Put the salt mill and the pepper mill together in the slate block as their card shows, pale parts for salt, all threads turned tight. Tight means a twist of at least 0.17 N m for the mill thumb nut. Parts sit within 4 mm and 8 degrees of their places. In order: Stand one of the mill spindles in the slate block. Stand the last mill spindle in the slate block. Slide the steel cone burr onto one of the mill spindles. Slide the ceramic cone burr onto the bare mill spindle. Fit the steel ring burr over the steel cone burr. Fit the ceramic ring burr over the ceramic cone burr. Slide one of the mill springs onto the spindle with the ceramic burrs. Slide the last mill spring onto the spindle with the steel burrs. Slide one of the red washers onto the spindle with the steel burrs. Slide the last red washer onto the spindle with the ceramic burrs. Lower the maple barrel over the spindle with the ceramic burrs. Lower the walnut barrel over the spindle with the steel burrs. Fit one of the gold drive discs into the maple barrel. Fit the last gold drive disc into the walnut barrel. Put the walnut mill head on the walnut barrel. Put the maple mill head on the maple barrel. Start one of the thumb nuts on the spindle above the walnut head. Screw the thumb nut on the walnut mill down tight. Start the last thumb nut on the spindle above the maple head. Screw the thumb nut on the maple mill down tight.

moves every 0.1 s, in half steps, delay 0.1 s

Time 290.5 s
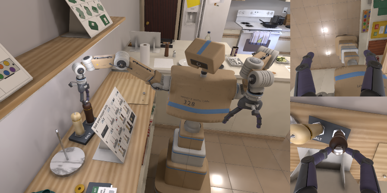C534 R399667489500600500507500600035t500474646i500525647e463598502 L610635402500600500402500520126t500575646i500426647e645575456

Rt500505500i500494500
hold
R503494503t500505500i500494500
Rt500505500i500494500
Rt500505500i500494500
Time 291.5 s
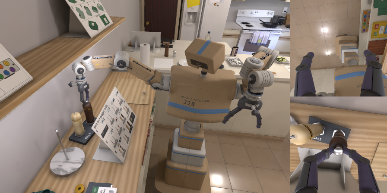C534 R398667490500600500508500600020t500480646i500517647e463598502 L610635402500600500402500520126t500575646i500426647e645575456

R504496501500532500500
R503496503500554500500t500511496
R503496503500572500500
R503496503500590500500
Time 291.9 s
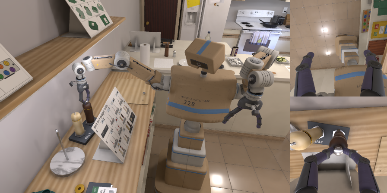C534 R398667489500600500529500596019t500481646i500517647e464598501 L610635402500600500402500520126t500575646i500426647e645575456

R504496501500602500500
R504496501500606500500
R504496501501612501500
R503496503501612501500
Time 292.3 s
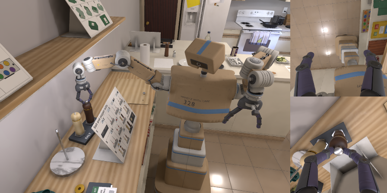C534 R398667489501600500582500557019t500481646i500517647e465596502 L610635402500600500402500520126t500575646i500426647e645575456

R503496503500610500500
R501496501500610500500
R504496501500610500500
R504496501503612500500
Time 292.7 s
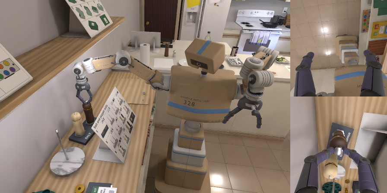C534 R398667489500600499598500481019t500481646i500517647e465596502 L610635402500600500402500520126t500575646i500426647e645575456

R504496501501612499500
R503496503500610500500
R503496503500612500500
R503496503500612500500
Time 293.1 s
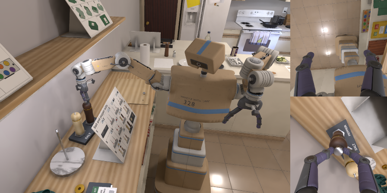C534 R398667489500600500557500418019t500481646i500517647e464598501 L610635402500600500402500520126t500575646i500426647e645575456

R504498501500608500500
R504496501500610500500
R503496503501608499500
R503498503501608499500
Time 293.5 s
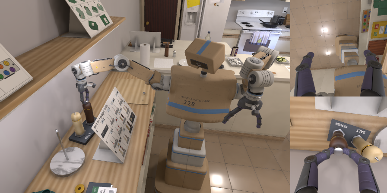C534 R398667489500600500481500402019t500481646i500517647e461601499 L610635402500600500402500520126t500575646i500426647e645575456

R504498501500610500500
R506496503500610500500
R504496504500608500500
R503498503500608500500
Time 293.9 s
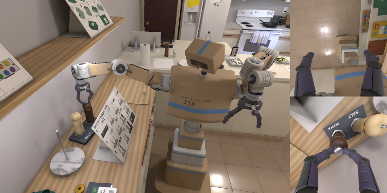C534 R398667489500600500417500444019t500481646i500517647e459607495 L610635402500600500402500520126t500575646i500426647e645575456

R504498501500612500500
R504496501500612500500
R506498503500608500500
R506498503500592500500
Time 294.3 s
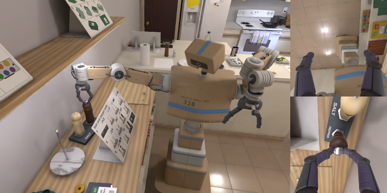C534 R398667489500600500401500517019t500481646i500517647e457613491 L610635402500600500402500520126t500575646i500426647e645575456

R506496503500568500500
R503496503500538500500
hold
hold
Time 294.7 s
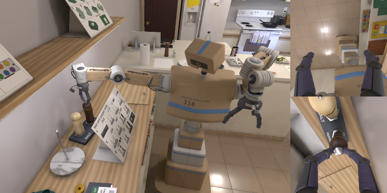C534 R398667489500600500422500563019t500481646i500517647e456616490 L610635402500600500402500520126t500575646i500426647e645575456

hold
Rt500505498i500492497
Rt500499500i500499500
Rt500498500i500502500
R506496503500496500500t500496500i500504500
R504498501500474500500t500494500i500508500
R504498501500446500500t500494500
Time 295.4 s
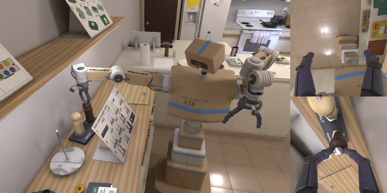C534 R398667489500600500422500563024t500478646i500519647e456616490 L610635402500600500402500520126t500575646i500426647e645575456

R504496501500418500500t500498500
R506496503500400500500e504484507
R506496503500394500500
R506496503500390500500
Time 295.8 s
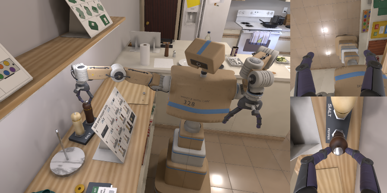C534 R398667489500600500401500517035t500474646i500525647e457613491 L610635402500600500402500520126t500575646i500426647e645575456

R504496501500392500500
R504496501499392501500
R503496503499392501500
R503496503500390500500
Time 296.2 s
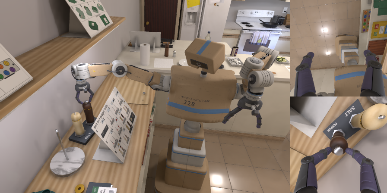C534 R398667489500600500417500444035t500474646i500526647e459607494 L610635402500600500402500520126t500575646i500426647e645575456

R506496503500392500500
R504496501500392500500
R504496501499390501500
R503498503500390500500
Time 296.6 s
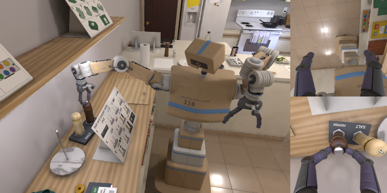C534 R398667489500600500480500402035t500474646i500526647e461601498 L610635402500600500402500520126t500575646i500426647e645575456

R503496503500392500500
R503496503500392500500
R504496501499392501500
R504496501499392501500
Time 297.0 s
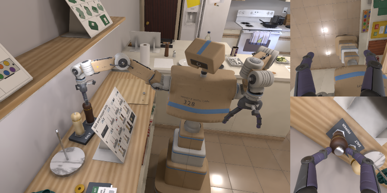C534 R398667489501600501554500416035t500474646i500526647e463598500 L610635402500600500402500520126t500575646i500426647e645575456

R503496503499394501500
R503496503500394500500
R503496503499392501500
R503496503499392501500
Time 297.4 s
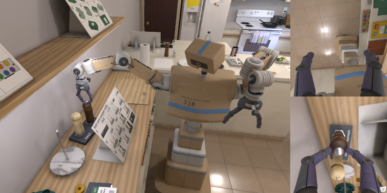C534 R398667489500600500597500478035t500474646i500526647e465596501 L610635402500600500402500520126t500575646i500426647e645575456

R503496503499392501500
R504496501500394500500
R504496501500406500500
R503496503500426500500
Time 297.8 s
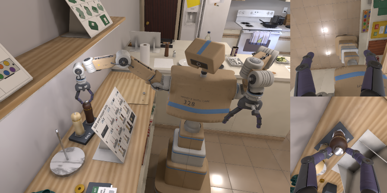C534 R398667489500600500586500551035t500474646i500526647e465596501 L610635402500600500402500520126t500575646i500426647e645575456

R503498503500458500500
hold
hold
hold
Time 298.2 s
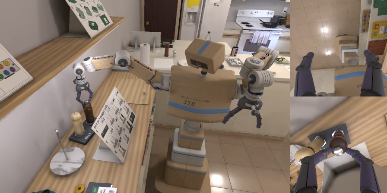C534 R398667489500600501563500577035t500474646i500526647e465596501 L610635402500600500402500520126t500575646i500426647e645575456

Rt500505500i500494500
hold
Rt500505500i500494500
R504494501t500505500i500494500
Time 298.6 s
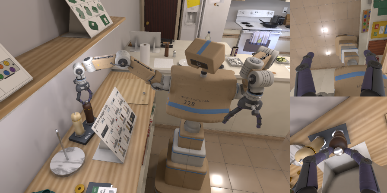C534 R398667489500600500564500577026t500478646i500521647e465596501 L610635402500600500402500520126t500575646i500426647e645575456

Rt500505500i500499500
Rt500503499i500494498
Rt500513494i500480491
Rt500523488i500465481
R503496503t500527486i500461477
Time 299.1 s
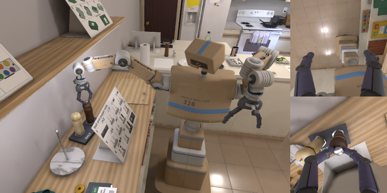C534 R399667489500600500564500577020t500481646i500518646e465596501 L610635402500600500402500520126t500575646i500426647e645575456

hold
R503494503500508500500t500527486
R504496501500522500500
R504496501499542501500
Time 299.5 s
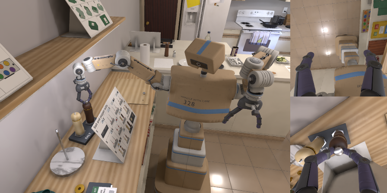C534 R398667489500600501565499576017t500483645i500516646e465596501 L610635402500600500402500520126t500575646i500426647e645575456

R504498501499562501500
R503498503500582500500
R503498503500596500500
R504498501500604500500
